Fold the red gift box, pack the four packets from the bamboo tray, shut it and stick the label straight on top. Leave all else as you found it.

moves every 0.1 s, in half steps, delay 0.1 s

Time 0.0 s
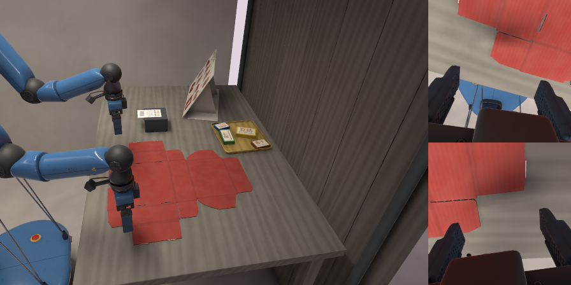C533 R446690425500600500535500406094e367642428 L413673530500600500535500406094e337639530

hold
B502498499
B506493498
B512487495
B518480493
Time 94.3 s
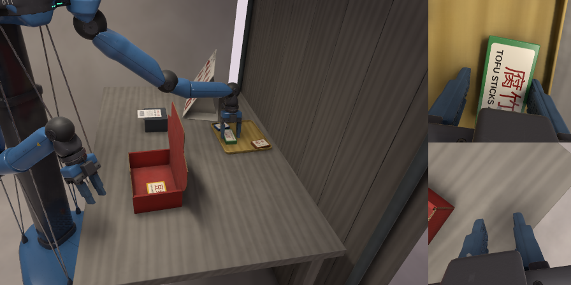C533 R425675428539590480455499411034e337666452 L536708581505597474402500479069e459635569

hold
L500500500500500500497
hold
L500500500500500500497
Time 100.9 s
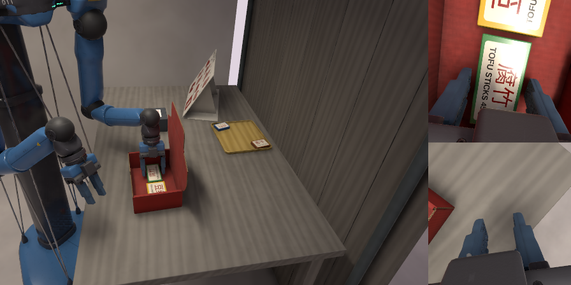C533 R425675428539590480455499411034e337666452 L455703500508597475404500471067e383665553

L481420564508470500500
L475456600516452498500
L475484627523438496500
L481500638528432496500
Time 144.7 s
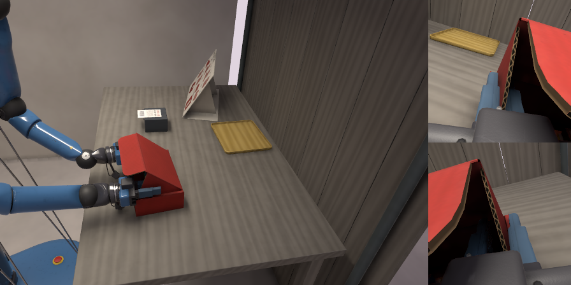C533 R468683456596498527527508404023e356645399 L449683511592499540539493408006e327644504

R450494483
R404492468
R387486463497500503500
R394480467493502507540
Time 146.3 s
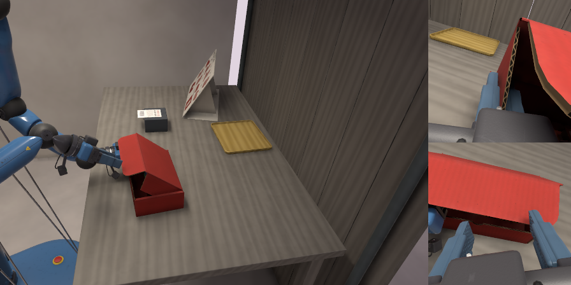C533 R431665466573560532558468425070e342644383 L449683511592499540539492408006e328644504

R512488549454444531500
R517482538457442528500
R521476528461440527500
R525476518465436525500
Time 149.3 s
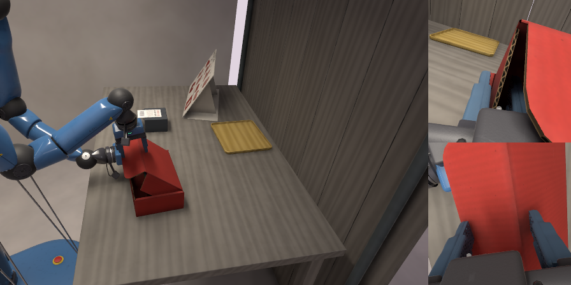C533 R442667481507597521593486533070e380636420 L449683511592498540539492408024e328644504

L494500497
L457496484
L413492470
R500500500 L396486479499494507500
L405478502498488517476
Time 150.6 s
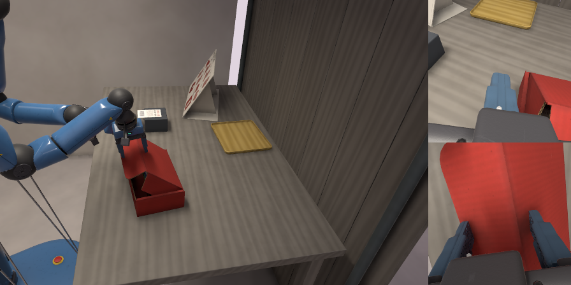C533 R442667481507597521594486533070e380636420 L437665522576545548548512413000e313642505

L596514485509544549500
L597522478510552548500
L592528471510556545500
L587530466509558544500
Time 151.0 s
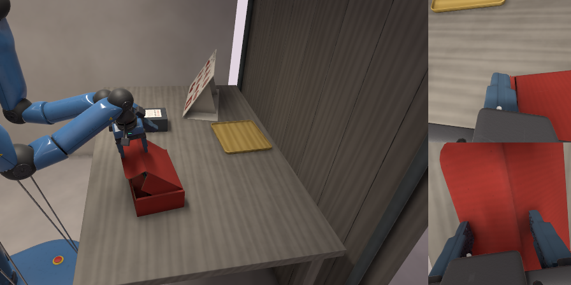C533 R442667481507597521594486533070e380636420 L457667520567568529511529405000e340645502

L578530463507560542500
L571528462507562539500
L560530460506562538500
L549532456504562537500
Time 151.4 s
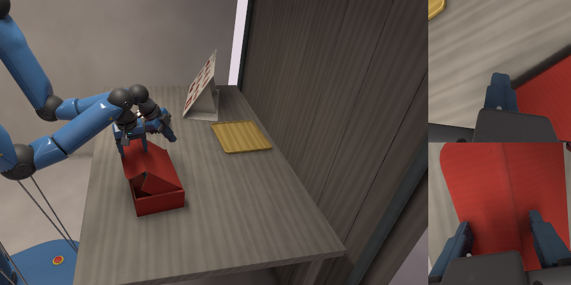C533 R442667481507598521594486533070e380636420 L475674512551586506459530414000e367640504

L535538451501564537500
L521544448498564537500
L505548447497558533500
L490554449497548527500
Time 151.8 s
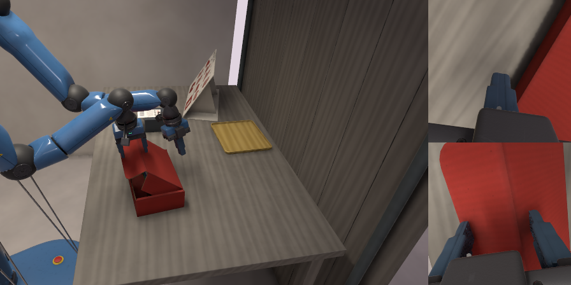C533 R442667481507598521594486533070e380636420 L483682501523597489418513444000e390628504

L479552455498532517500
L479544464499514507500
L485530478
L491514492500500500500
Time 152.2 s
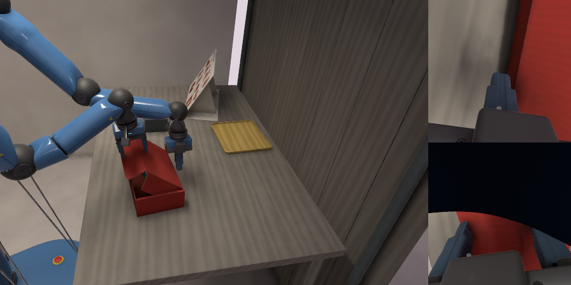C533 R442667481507597521594486533070e380636420 L480693492506598484406500467000e398621502

hold
hold
R504514501501500496500 L500500500
R509528503503500491500
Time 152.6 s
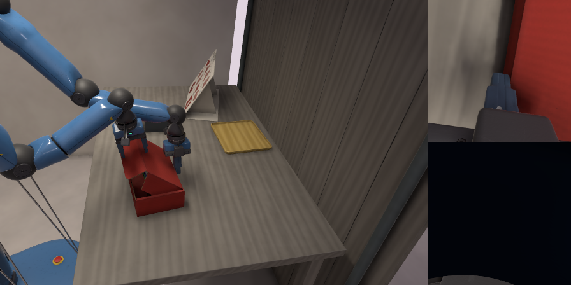C533 R442667481507597521594486533070e380636420 L480695491506598484406500467000e397622501

R510532504505500486500
R513528504506500481500
R514526505504500487500
R519524506
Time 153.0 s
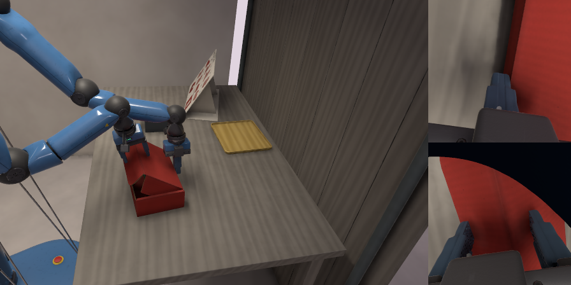C533 R444673482516596524592476532070e376638417 L480695491506598484406500467000e398622501

R526522508499500504500
R527524509496500510500
R517528505501500499500
R503532500506498481500
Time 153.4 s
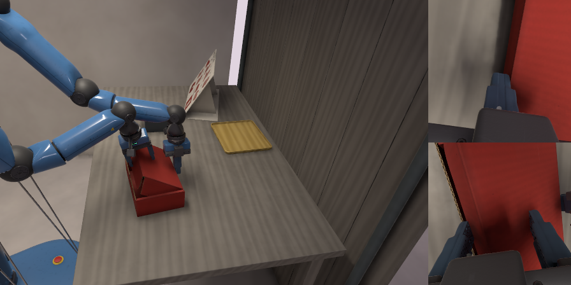C533 R449678483514596523592479532070e380636420 L480695491506598484406501467000e398622501

R490536496509498473500
R486532495509500476523
R473514491500500500500
R463500487492500523500
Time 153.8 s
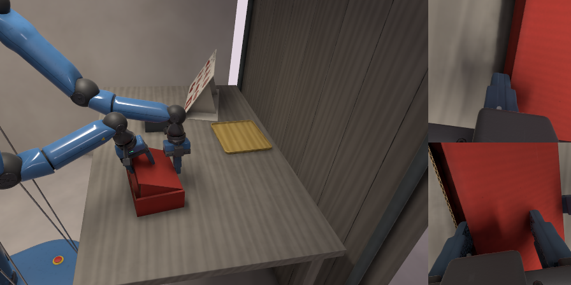C533 R448684483529591529588463530071e371640414 L480695491506598484406500467000e398622501

R469510490492500523500
R477528492495500514500
R481538494
R487538496
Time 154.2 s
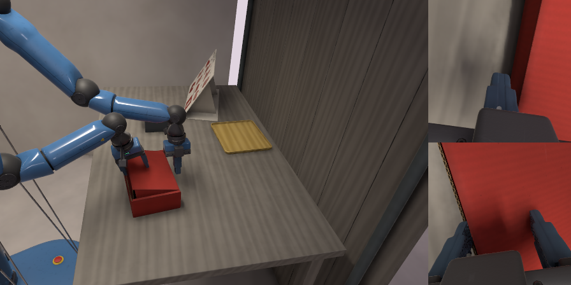C533 R443686481519595525591474532072e372640414 L480695491506598484406500467000e398622501

R490538496
R491546497
R496548499
hold
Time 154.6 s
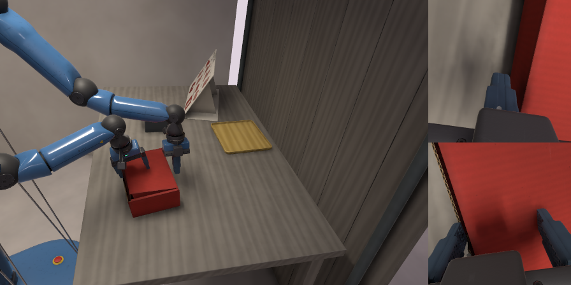C533 R441688480517595525592475532088e372640414 L479694490506599484406501467000e398622501

hold
hold
R496546499
hold
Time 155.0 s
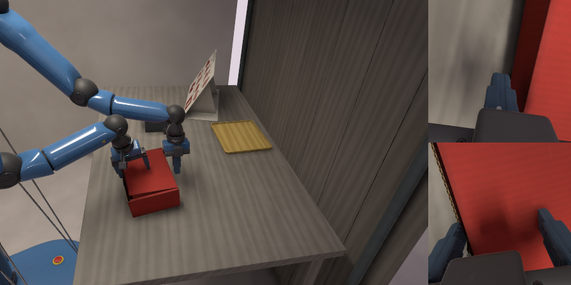C533 R441688480514596524592478532090e373640415 L479694490506599484406501467000e398622501

hold
hold
hold
hold
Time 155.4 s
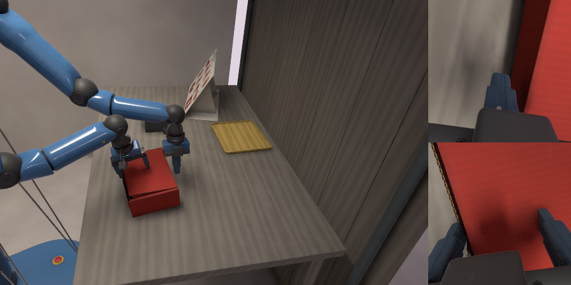C533 R441688480514596524592478532090e373640415 L479694490506599484406501467000e398622501

L507506504
L509508505
hold
hold
hold
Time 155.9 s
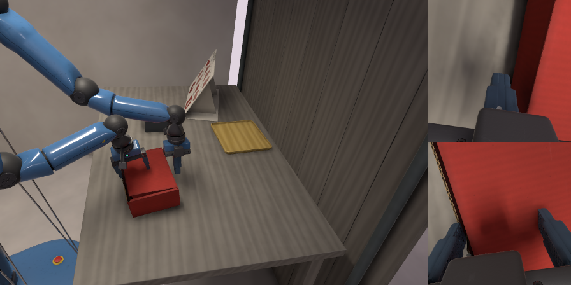C533 R441688480514596524592478532090e373640415 L479695491506599484406501467000e398621501

R496524499497500503500
R491506497493500516500
R491492497488500533500
R491480497485500546500
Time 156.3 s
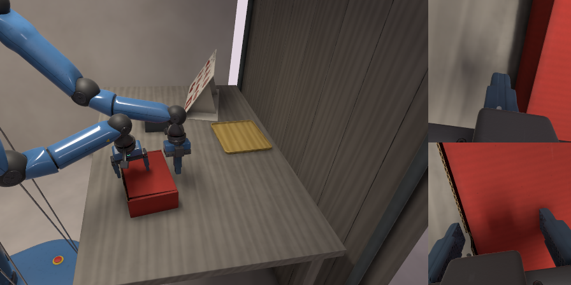C533 R439689480504598520594489533093e375639416 L480695491506598484406500467000e398622501

R493480499490500531500
R496490499496500510500
hold
hold
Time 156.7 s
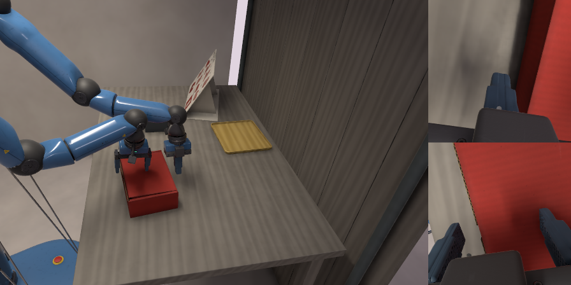C533 R439686480486598514594509533093e384634422 L480695491506599484406500467000e398621501

hold
hold
L499500499
R500502500 L496498499
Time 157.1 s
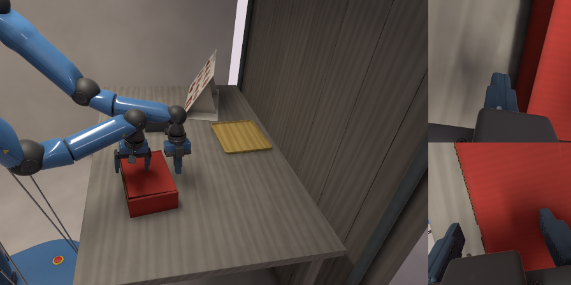C533 R439686480486598514594509533093e384634422 L480695491506598484406500467000e398621501

R500502500
hold
hold
hold
R483506498503496494500
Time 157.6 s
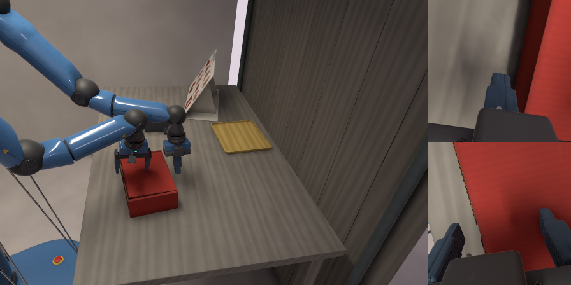C533 R439686480486598514594509533093e384634422 L480695491506599484406500467000e398622501

R466514495504492490500 L499500499
R472524495504494490500
R486526498503498491500
R493520499501500496500
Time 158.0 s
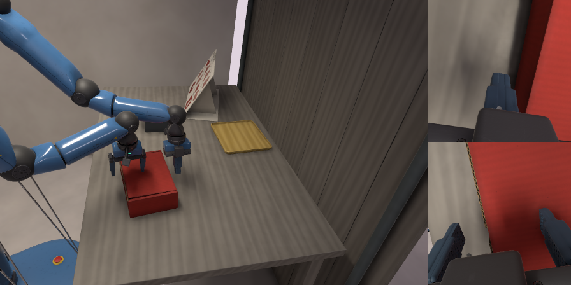C533 R434689479491598515593503537094e378637419 L480695491506598484406500467000e398622501

hold
hold
hold
hold
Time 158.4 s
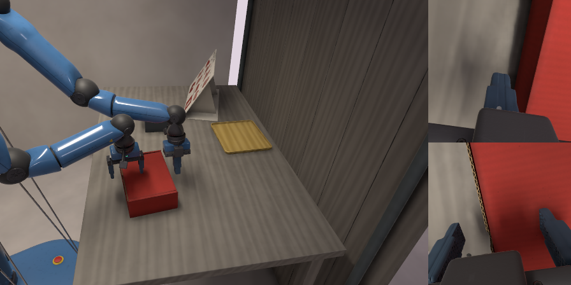C533 R434690479495598516593499537093e377638418 L479695491506599484406500467000e398622501

hold
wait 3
R493462496500504503500 L507446504500496500500
R488418492502510504486 L509398508499490499540
R489404476504522501500 L491394516497478497540
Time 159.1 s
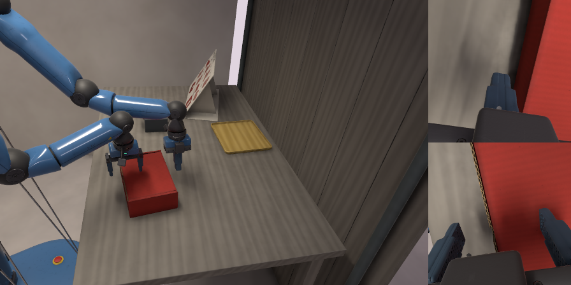C533 R433688479494598517593499536093e376638417 L480691491506599484406500466000e397622501

R490414458506534500500 L465414525497466497540
R495432438510548498500 L443426537500452494540
R497450424513558498500 L427432546501442490540
R498460411513562498500 L411440548500436489540
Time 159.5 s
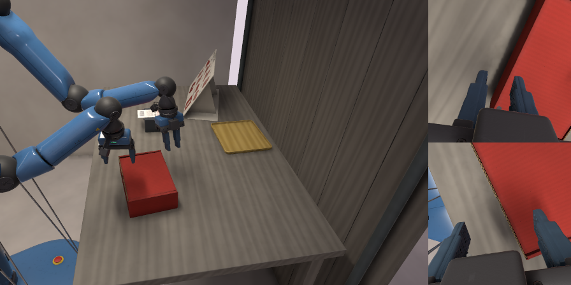C533 R432669470500597523599497512079e372641412 L474671497514598485417503444030e388629503

R500464407513564498500 L401444544501432487540
R498468405514564497500 L392450533500430486535
R498468402513564495500 L385454521498430484500
R498468402510564495500 L383460500495432482500
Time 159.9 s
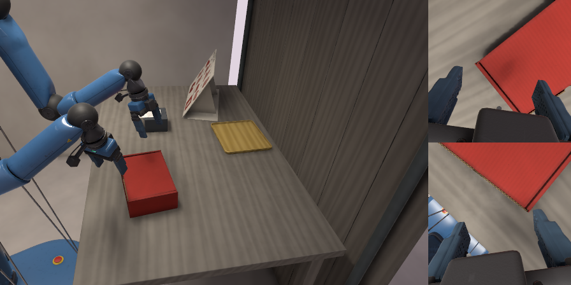C533 R431660448517594530591497459079e361644401 L450657506531595497461510408094e366640504

R500466404510564495500 L383468478492436482500
R498464405511562494500 L389480451485446484500
R497466415511558494500 L406490437483456486500
R498480449506536497500 L442496457487474493500
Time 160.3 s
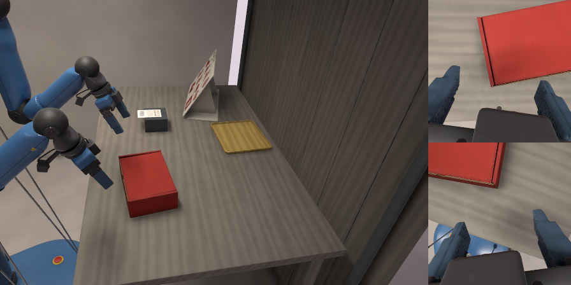C533 R430653427534590526562499422079e349645395 L426651499542591506505504400094e340645502

R502494483 L481500485494492497500
R506502500499502501500
R504502501
R500500500500500500500 L500500500
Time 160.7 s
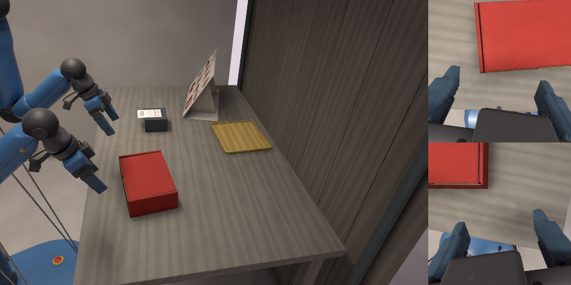C533 R431651423537590524553500415079e346645394 L422651496544590506513500401094e332645503

hold
L494498497
L496498496
hold
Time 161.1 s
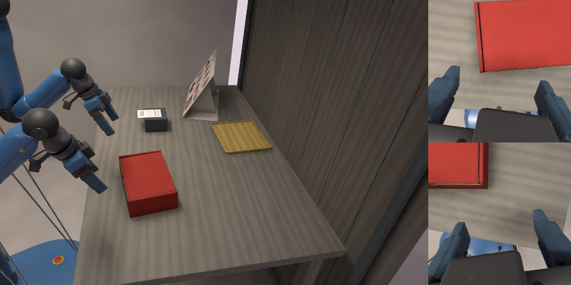C533 R430651423537590524553500415079e345645394 L421651496544590506512500401094e332645503

hold
hold
R500500500 B498495500
B495486500
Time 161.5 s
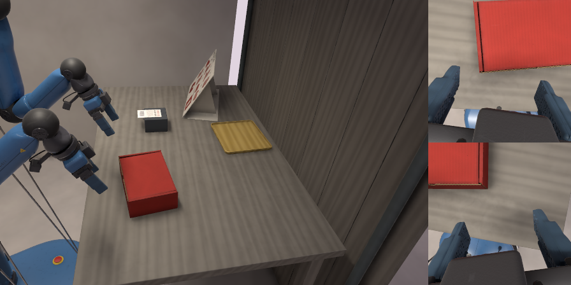C533 R430651423537590524553500415079e345645394 L421651495544590505512500401094e332645503

B491474500
B488466500
B487463500
B488466499
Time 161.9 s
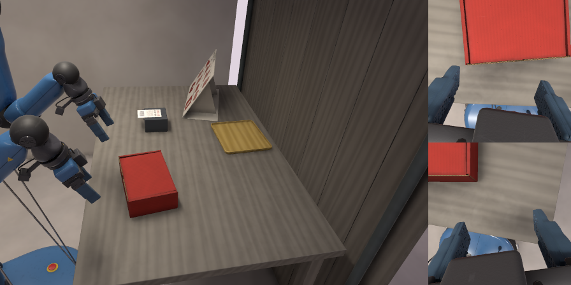C533 R428651414537590523553500415079e343645384 L419651486544590505512500401094e329645493

B490472499
B494482500
hold
hold
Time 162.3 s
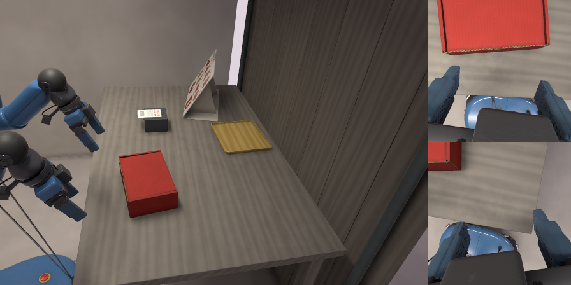C533 R425651398537590524553501415079e340645371 L416650470544590506512501401094e327645480

hold
hold
hold
hold
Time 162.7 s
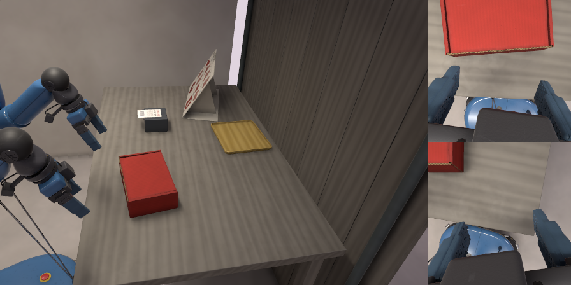C533 R426651401537590523553500415079e340645371 L416651473544590505512500401094e327645480

hold
hold
hold
hold
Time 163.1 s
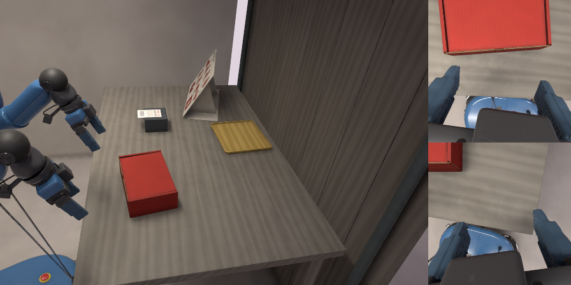C533 R425651399537590524553500415079e340645371 L416651472544590506512500401094e327645480

R500500500
R499510499e500510500 L499510499e500510500
R499526499e500526500 L499526499e500526500
R500540500e499538499 L500540500e499538501
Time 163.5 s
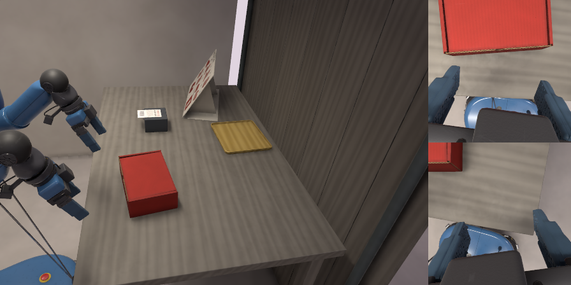C533 R425652400537590524553500415079e340646371 L416652472544590505512500401094e327645480

R501550501e493540499 L501550501e494540500
R501548501e496540499 L501548501e494540500
R500540500e500540500 L500540500e500540500
R499538499e500540500 L499538499e500540500
